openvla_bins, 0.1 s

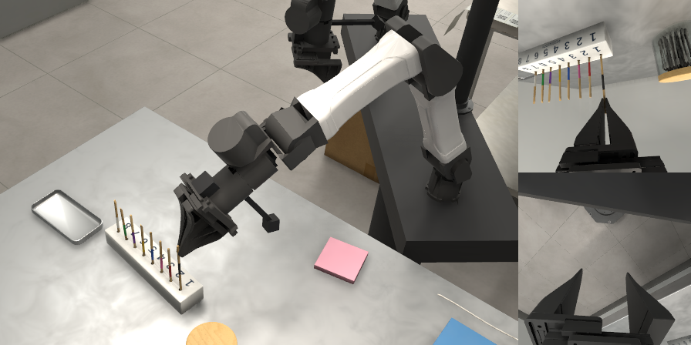R 157 -220 1394, -8 73 68, 9 68 -73, 75. L -117 121 976, -76 65 3, 49 60 -63, 3. Camera 885, 4 -73 -68

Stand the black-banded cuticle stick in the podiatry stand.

128 128 128 128 128 128 255 128 129 129 128 128 128 0
